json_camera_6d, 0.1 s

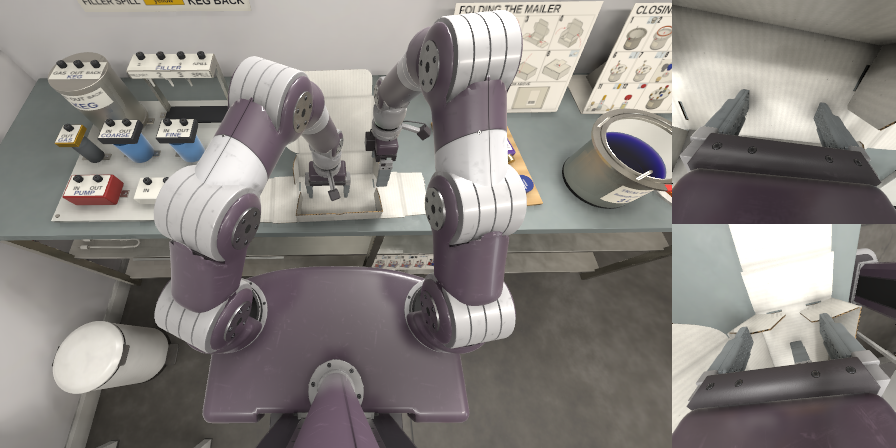R 119 -154 773, 1 51 86, 5 86 -51, 94. L -23 -94 838, 0 41 91, -100 2 -1, 92. Base. Head 0 66. Camera 741, 0 -41 -91
{"right": {"position": [0.119, -0.154, 0.773], "rotation": [0.999, -0.048, 0.015, 0.049, 0.860, -0.507], "gripper": 0.094}, "left": {"position": [-0.023, -0.094, 0.838], "rotation": [0.023, 0.912, -0.409, -1.000, 0.020, -0.011], "gripper": 0.092}, "base": [0.000, 0.000, 0.000], "head": [-0.001, 1.152]}

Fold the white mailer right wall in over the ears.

{"right": {"position": [0.120, -0.131, 0.768], "rotation": [0.999, -0.053, 0.010, 0.049, 0.830, -0.555], "gripper": 0.094}, "left": {"position": [-0.024, -0.086, 0.851], "rotation": [0.020, 0.909, -0.417, -1.000, 0.011, -0.025], "gripper": 0.093}, "base": [0.000, 0.000, 0.000], "head": [-0.001, 1.152]}
